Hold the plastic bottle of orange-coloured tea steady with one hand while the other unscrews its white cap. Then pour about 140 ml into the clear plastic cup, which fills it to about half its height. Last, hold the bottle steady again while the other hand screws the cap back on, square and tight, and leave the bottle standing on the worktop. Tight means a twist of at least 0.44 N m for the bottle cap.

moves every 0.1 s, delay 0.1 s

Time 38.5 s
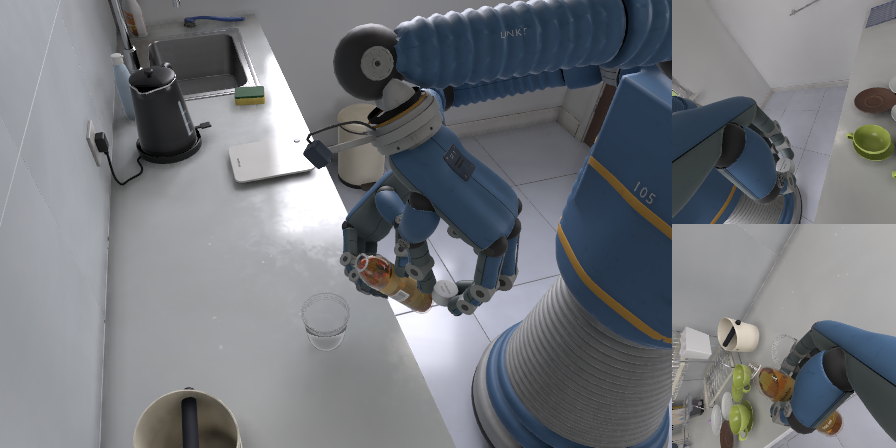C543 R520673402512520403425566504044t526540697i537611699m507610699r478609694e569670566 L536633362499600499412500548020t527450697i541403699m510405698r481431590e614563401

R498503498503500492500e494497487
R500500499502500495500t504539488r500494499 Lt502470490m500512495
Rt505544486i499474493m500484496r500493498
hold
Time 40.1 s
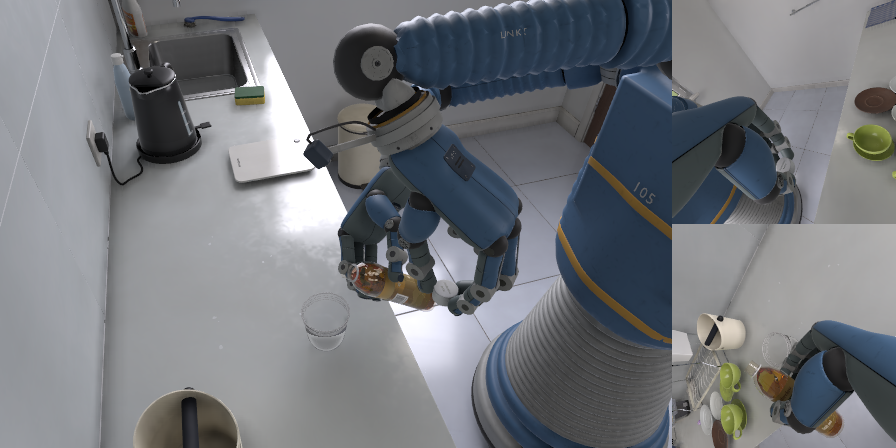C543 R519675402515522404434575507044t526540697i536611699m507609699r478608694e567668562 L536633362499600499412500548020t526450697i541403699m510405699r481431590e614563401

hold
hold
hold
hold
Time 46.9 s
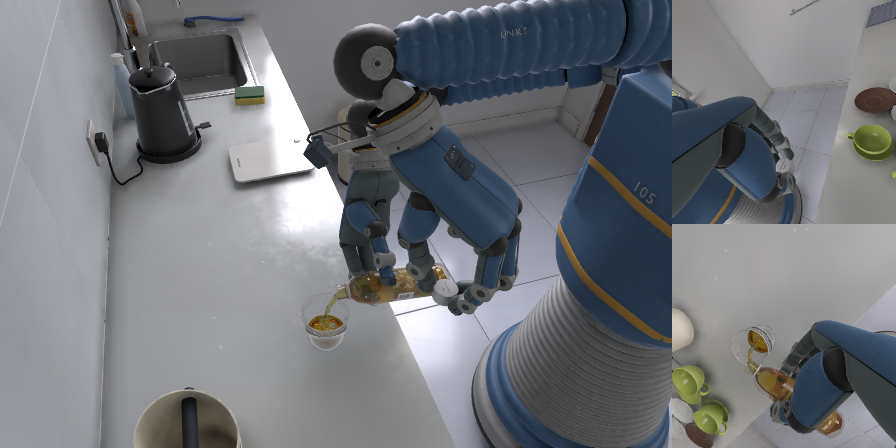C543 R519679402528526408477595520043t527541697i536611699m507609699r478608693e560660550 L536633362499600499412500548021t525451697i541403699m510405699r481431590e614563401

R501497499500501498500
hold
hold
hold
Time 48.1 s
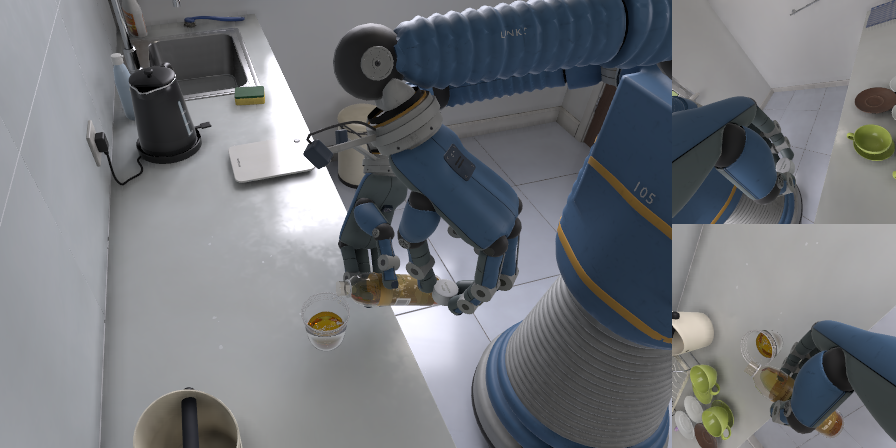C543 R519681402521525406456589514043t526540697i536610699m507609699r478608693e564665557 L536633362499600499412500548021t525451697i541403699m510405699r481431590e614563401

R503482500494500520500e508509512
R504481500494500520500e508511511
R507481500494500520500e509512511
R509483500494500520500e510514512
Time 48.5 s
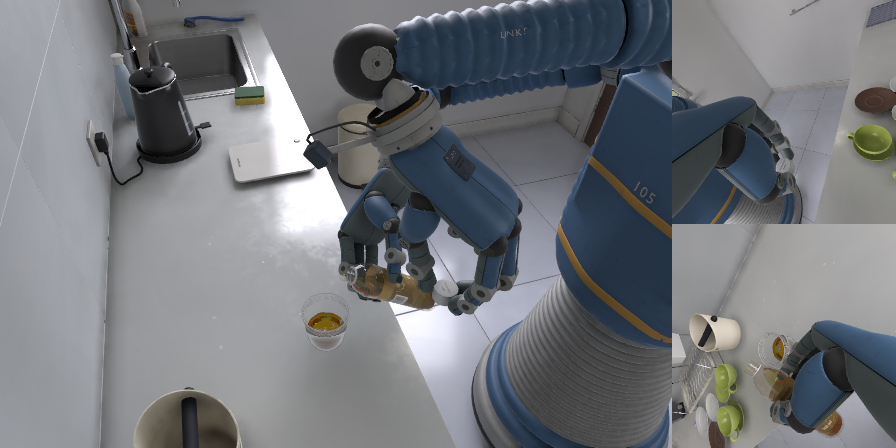C543 R519676402515523404434575508043t526540697i536610699m507609699r478608693e567668563 L536633362499600499412500548021t525451697i541403699m510405699r481431590e614563401

R510484500494500520500e512517511
R512485497493500521500
R513487491493499521500
R515489482493499521500
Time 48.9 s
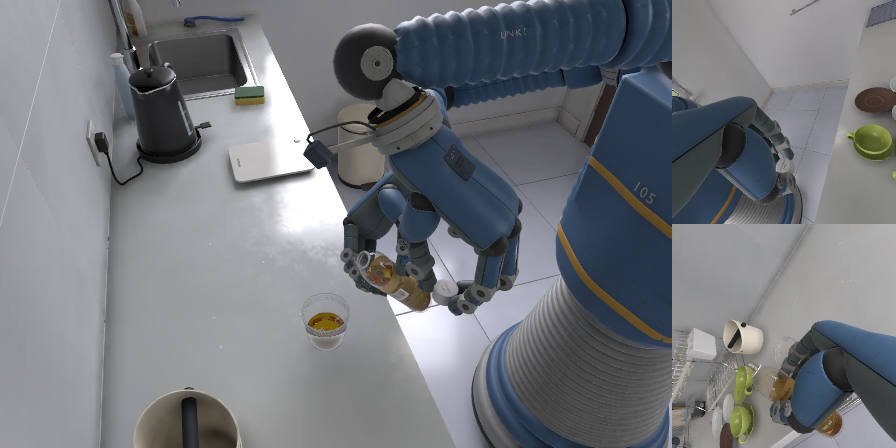C543 R521671402509519402417556503043t527540697i536610699m507609699r478608693e571673567 L536633362499600499412500548021t525451697i541403699m510405699r481431590e614563401

R517491472493500520500
R520493461493500520500e512541465
R521495451493500520500e514547453 L503500498500502500500
R522498444493500520500 L503502498500504500500e493507491
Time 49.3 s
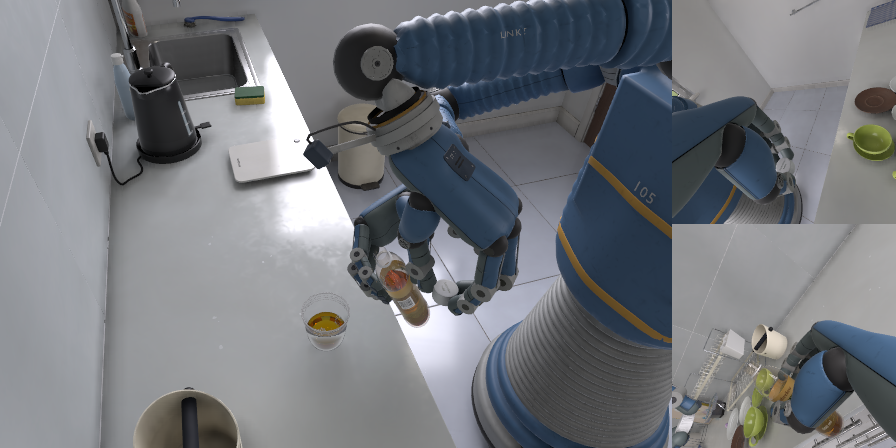C543 R526667394506513401405532499043t527540697i536610699m507609699r478608693e574683562 L536633362499600499412500548021t525451697i541403699m510405699r481431590e614563401

R521499441493501519500 L502503499500507500500e497503492
R520500444494501517500 L502502500500509500500t504467489i498519493m500514494
R518500451495501514500 L502502500500511500500t505463487i497521492m499516493e501497494
R515500461496501511500 L502502500500512500500t505459484i496523491m499518491e502496492
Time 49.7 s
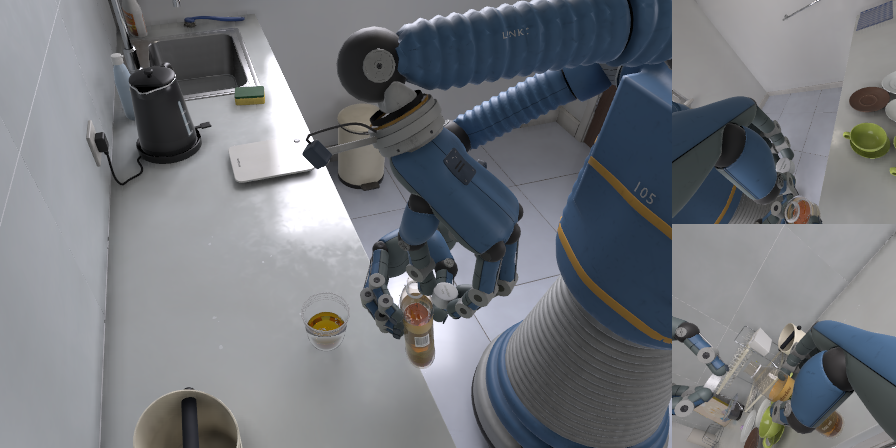C543 R532667375504507400400508497043t527540697i536610699m507609699r478607693e580698543 L536634361500600499416500554021t525450697i541403699m511405699r481431590e616561401

R512499471497501508500 L501502500500512500500
R508499481498501505500 L501502500500510500500e501498492
R504499490 L501501501500508500500m500518492
R502499497 Le497502490
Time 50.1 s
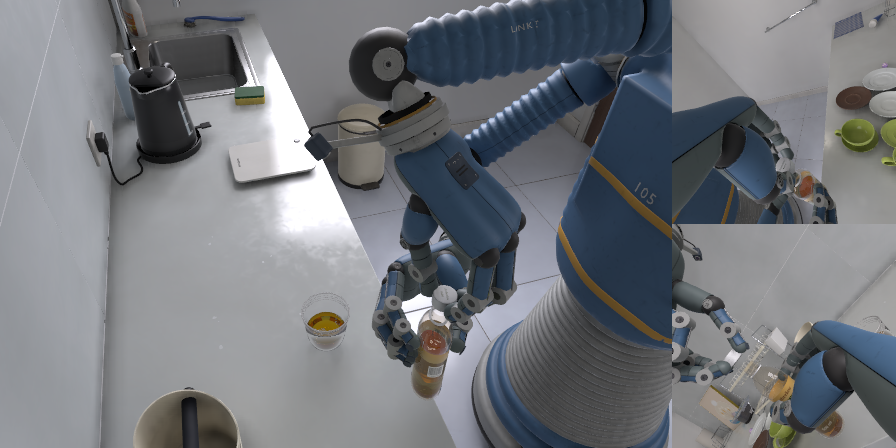C543 R537667363503504400400495497043t527540697i536610699m507609699r478607693e585705531 L536636361500600499424501565020t526450697i541403699m510405698r481431590e619557400

hold
L502498501500500501500
L502498500
hold
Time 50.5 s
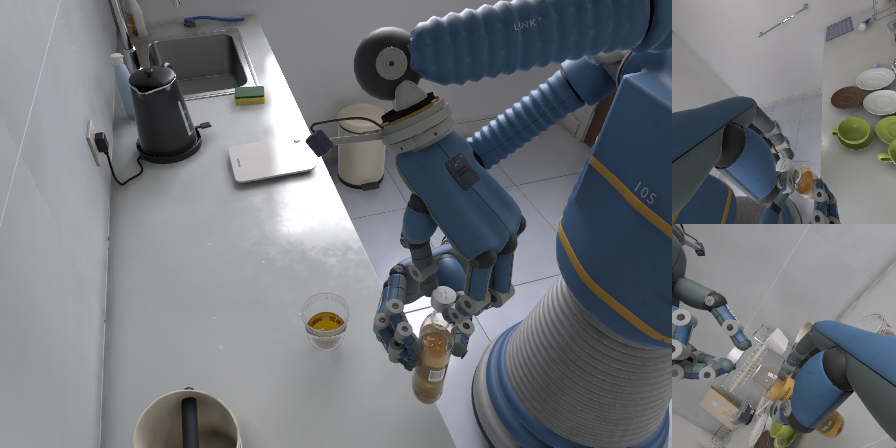C543 R537667362503503400400495497043t527540697i536610699m507609699r478607693e586706530 L536636362500600499427501569020t526450697i541403699m511405699r481431590e620555399

hold
hold
hold
R501497501 L502499500
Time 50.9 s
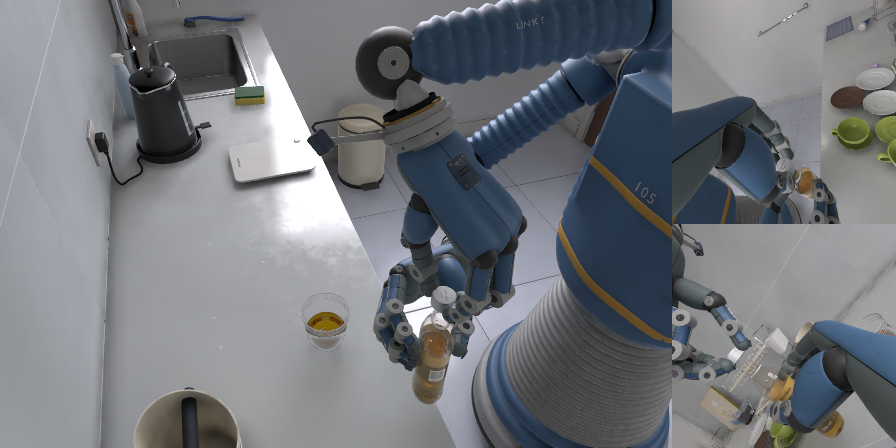C543 R537667362503503400400495497043t527540697i536610699m507609699r478607693e586706530 L536636361500600499427500568020t526450697i541403699m511405699r481431590e621554399

hold
L502498499
hold
L502498500
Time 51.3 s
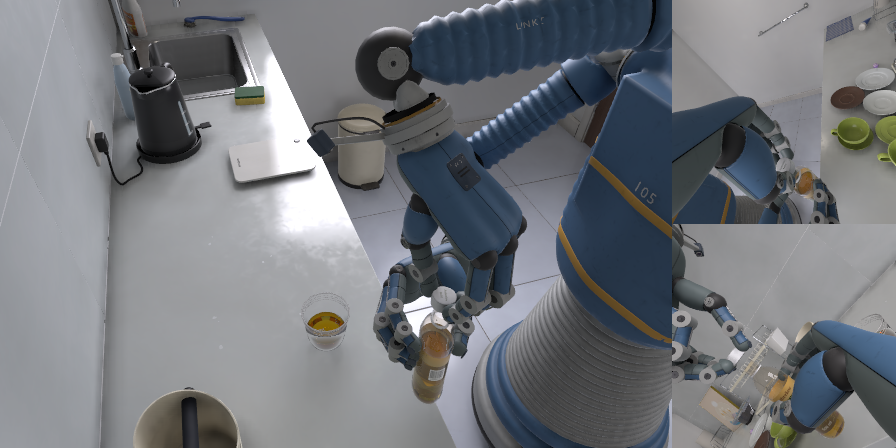C543 R537667363503503400400495497043t527540697i536610699m507609699r478607693e586705530 L536636361500600499427500568020t526450697i541403699m511405699r481431590e621554399

hold
L502499501500501499500
L500503504497501496500
L498507508493500492500
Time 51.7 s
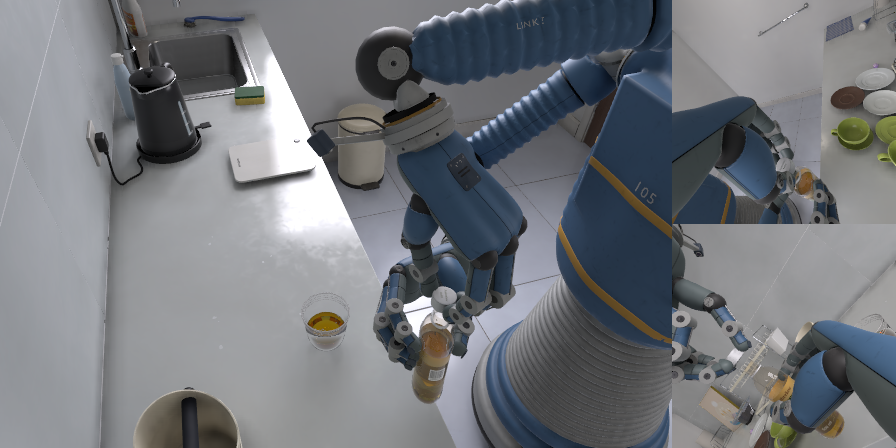C543 R537667362503503400400495497043t527540697i536610699m507609699r478607693e586705530 L536636361500600500427500569020t526450697i541403699m511405699r481431590e620554399

L496510509490500490500
L496510508489500489500e465558517
L498508505491500491500e473551517
L501507504e481536510
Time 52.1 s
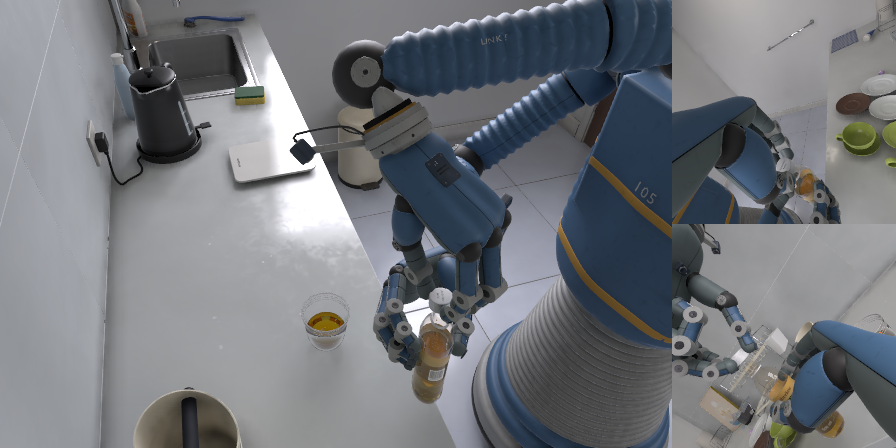C543 R537667362502503400400495497043t527540697i536610699m507609699r478607693e586706530 L535638363511599490428514568020t526450697i541403699m511405699r481431590e613566403

L504505501e489518499
L506503498e495507492
L507501495e496504489
L506499495e496504488
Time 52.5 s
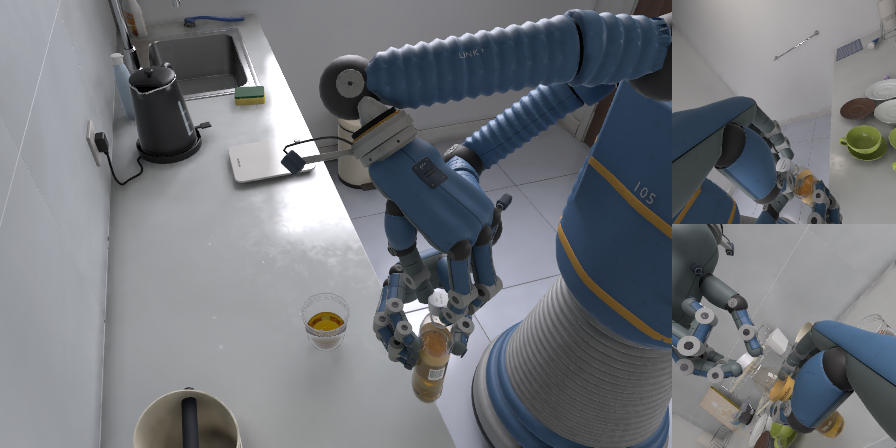C543 R537667363503503400400495497043t527540697i536610699m507609699r478607693e586706530 L536641363515598486429521567020t526450697i541403699m511405699r481431590e610571406

L506499496e496504487
L506499496e495505487
L506499496502500503500e500497486
R500498501 L507499495506500507500
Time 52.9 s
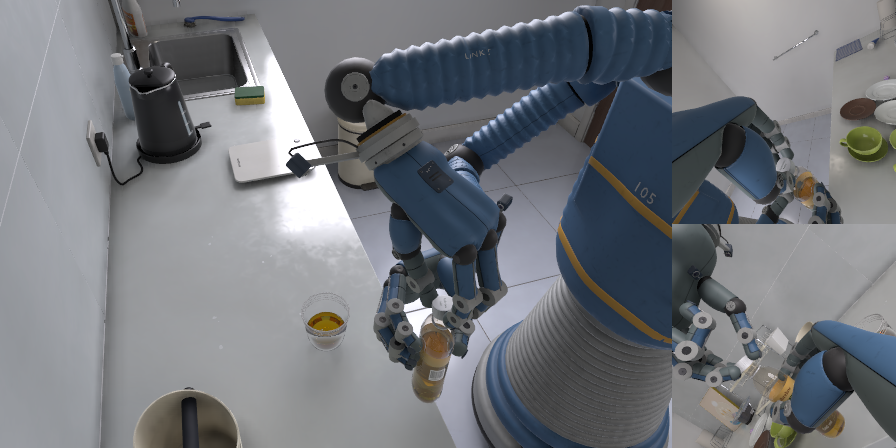C543 R537667362503504400400495497043t526540697i536609699m507608699r478607693e586705530 L537641362515598486429521567020t526450697i541403699m511405699r481431590e612568404

R500498501499500500500 L507499494510500510500
L508499494512500512500
L506500497510500510500
L503502499
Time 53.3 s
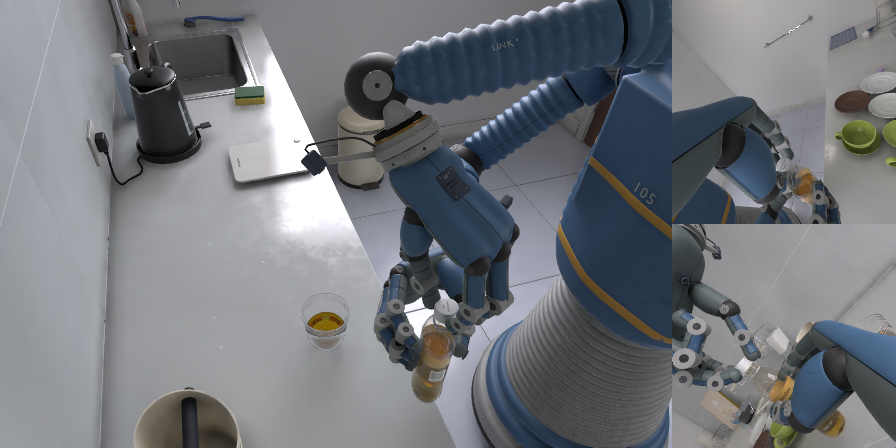C543 R537667362503504400400494497043t526540697i536609699m507608699r478607693e586706530 L538642361505600495428507569020t526450697i541403699m511405699r481431590e618558400

L499504502
L497506504
L498505504
R501497501
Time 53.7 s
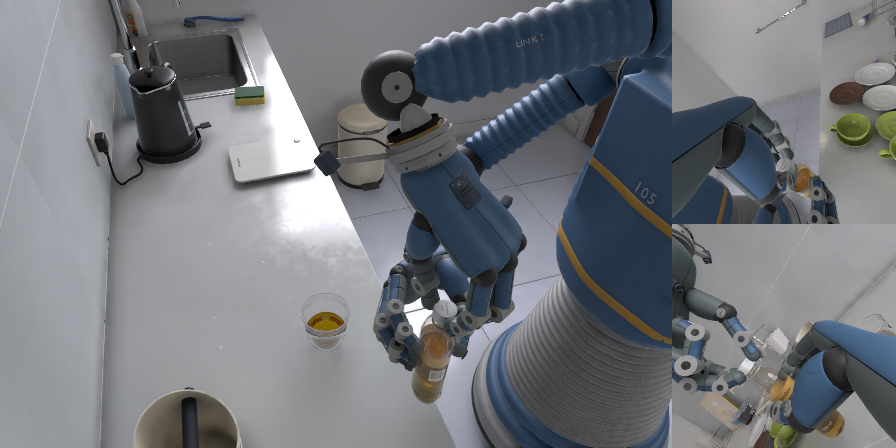C543 R537667362503503400400495497043t526540697i536609699m507608699r478607693e586706530 L537643361499600500427500569020t526450697i541403699m511405699r481431590e621554398

hold
hold
hold
hold
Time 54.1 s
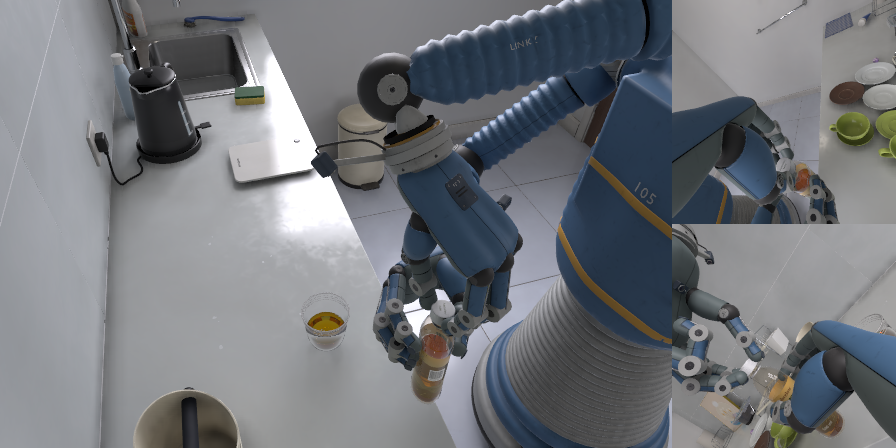C543 R537667363503503400400495497043t526540697i536609699m507608699r478607693e586706530 L537644362500600499427500569020t526450697i541403699m511405699r481431590e620555398

hold
hold
hold
hold
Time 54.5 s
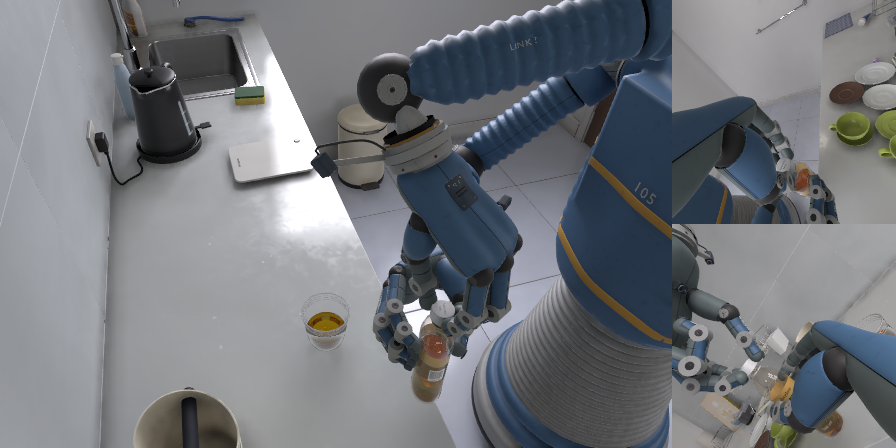C543 R537667362503503400400495497043t526540697i536609699m507608699r478607693e586706530 L537644362500600499427500569020t526450697i541403699m511405699r481431590e620555398

hold
hold
hold
hold
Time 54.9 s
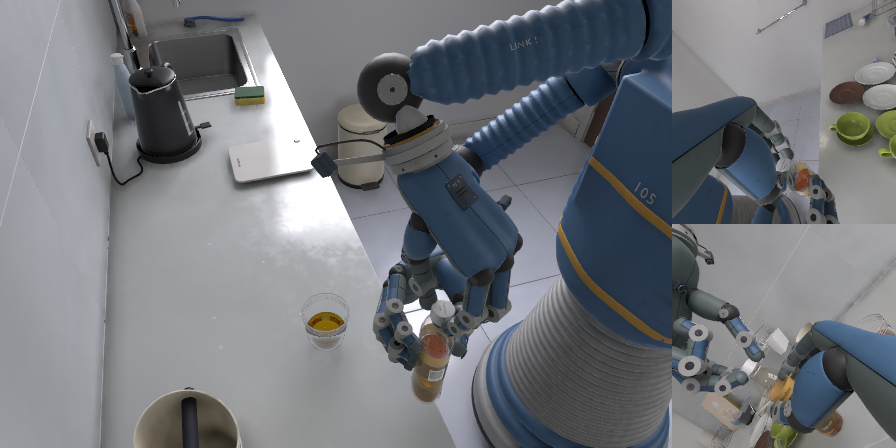C543 R537667362503503400400495497043t526540697i536609699m507608699r478607693e586706530 L537644362500600499427500569020t526450697i541403699m511405699r481431590e620555398

hold
L502500500500514500500t505462486i497521493m499516493e504494489
L501500500500529500500t504467489i498518494m499514494
L502499500500546500500t503471490i498516494m499513494e534463492
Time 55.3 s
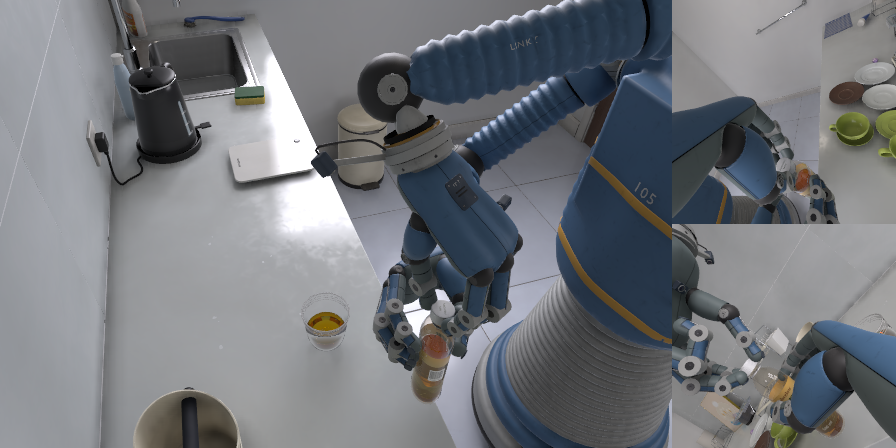C543 R537667362503503400400495497043t526540697i536609699m507608699r478607693e586706530 L537644362500600499429500571020t526450697i541402699m511405699r481431590e621554398

L502499501500555501500t502474492m499511495
R502496501 L502499501500561501500t502476493i497515495m499510496e550455483
L502499501500563501500t502477493
L502499501500563500500t502476492e550466456
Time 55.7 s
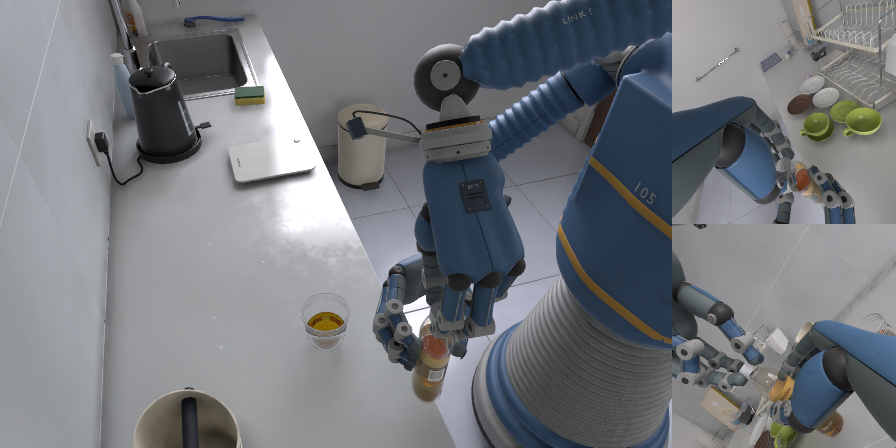C543 R537667362503503400400495497043t526540697i536609699m507608699r478607693e586706530 L537644361500600500483500599020t527450697i542403699m510405698r481431590e637538395

L502499501500562501500t502474492i497516495m500511496
L502499502500559501500t503471491i497517494m500512495e540484431
L502499502501556501500t503469490i497518494
L502499502501551501500t503470490
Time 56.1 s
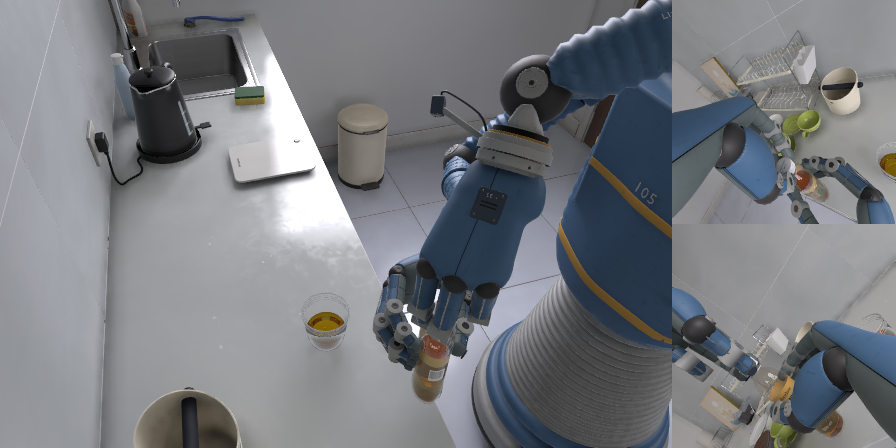C543 R537667362503503400400495497043t526540697i536609699m507608699r478607693e586706530 L537644361501600499556500583020t527450697i541402699m510405699r481431590e656527379

L502500502502546501500
L502500502502543501500t502471490e514528409
L501500502502541501500
L501500501502540501500
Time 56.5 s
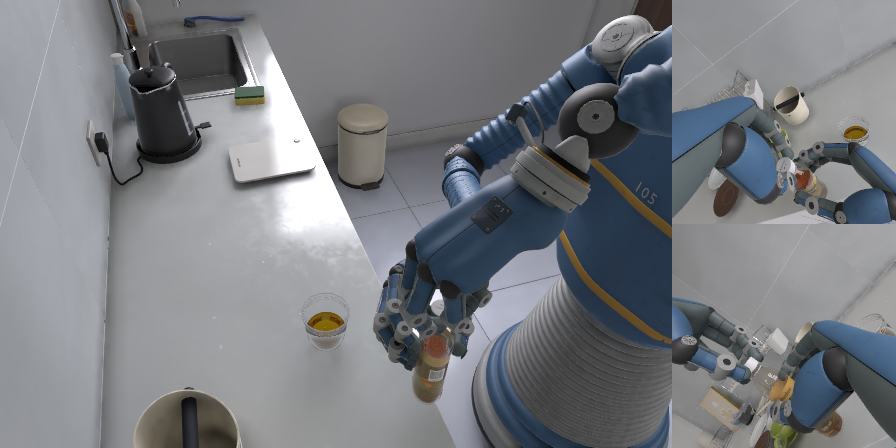C543 R537667363503503400400495497043t526540697i536609699m507608699r478607693e587706530 L537644362501600498593500538020t527450697i541402699m511405698r481431590e666529351

L501499501502539500500
L501499501502538500500e494567419
L501499501502538500500
L501499501503538500500
